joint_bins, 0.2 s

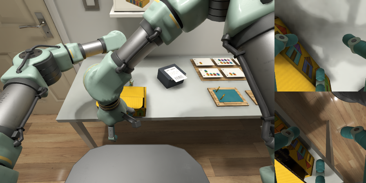R joints 125 -8 -119 116 123 -58 9, 337 77 98, 9 0 -100, -45 89 -4, 78, tips 0 -47 146, 40 23 146, -41 24 146. L joints 88 15 -92 68 119 -103 -99, 610 83 55, 5 0 -100, 100 -6 5, 84, tips 0 50 147, 43 -25 147, -43 -25 147. Torso joints 275. Base. Head 0 47. Camera 106 1 530, 68 0 -74, 0 -100 0

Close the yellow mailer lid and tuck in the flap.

130 133 131 122 139 120 118 141 128 128 128 128 128 128 128 128 128 128 128 128 128 128 128 128 151 128 128 128 128 128 128 128 128 128 128 128 128 128 128 128
